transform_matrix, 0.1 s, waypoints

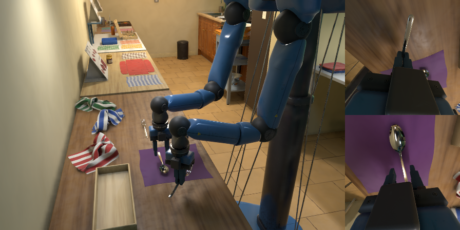R 484 -10 857, 1 1 -100, 100 -1 1, 40. L 451 216 867, 0 0 -100, 79 -61 0, 7. Base. Camera 647 1065 1540, -18 -89 -42, -98 21 -2
right matrix: 0.014 1.000 0.005 0.484 1.000 -0.014 0.006 -0.010 0.006 0.005 -1.000 0.857; gripper: 0.040
left matrix: 0.608 0.794 0.002 0.451 0.794 -0.608 0.001 0.216 0.002 0.001 -1.000 0.867; gripper: 0.007
base: 0.000 0.000 0.000

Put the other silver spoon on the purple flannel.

right matrix: 0.008 1.000 0.003 0.478 1.000 -0.008 0.005 -0.066 0.005 0.003 -1.000 0.865
left matrix: 0.432 0.902 0.002 0.451 0.902 -0.432 0.001 0.186 0.002 0.001 -1.000 0.867; gripper: 0.005
base: 0.001 0.000 0.000
